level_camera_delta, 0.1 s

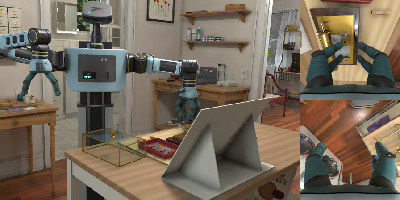R -434 194 1191, 0 100 0, 99 0 14, 112, tips 19 -66 131, 19 66 131, -19 66 131, -19 -66 131. L 180 300 1317, 1 100 0, -68 0 73, 33, tips 19 25 131, 19 -24 131, -19 -24 131, -19 25 131. Base. Camera 435, 1 18 98, 100 -3 0

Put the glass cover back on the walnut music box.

R500500500500500500500 L443499469499435500501t500500500i500500500m500500500r500501500 B500500500
